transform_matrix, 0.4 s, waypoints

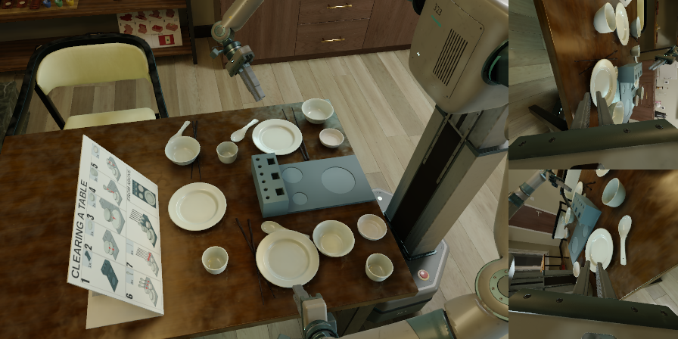R 492 -341 110, -31 79 -53, 30 -45 -84, 15. L 579 353 53, -7 -78 -62, -5 -61 79, 15. Base. Camera 809 712 1039, -18 -61 -77, -97 26 2
right matrix: 0.903 0.296 -0.312 0.492 0.420 -0.448 0.789 -0.341 0.093 -0.844 -0.529 0.110; gripper: 0.015
left matrix: 0.996 -0.051 -0.072 0.579 -0.088 -0.615 -0.784 0.353 -0.004 0.787 -0.617 0.053; gripper: 0.015
base: 0.000 0.000 0.000

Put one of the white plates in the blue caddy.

right matrix: 0.966 0.137 -0.221 0.490 0.260 -0.497 0.828 -0.335 0.004 -0.857 -0.516 0.050
left matrix: 0.996 -0.051 -0.072 0.579 -0.088 -0.614 -0.784 0.353 -0.004 0.788 -0.616 0.053
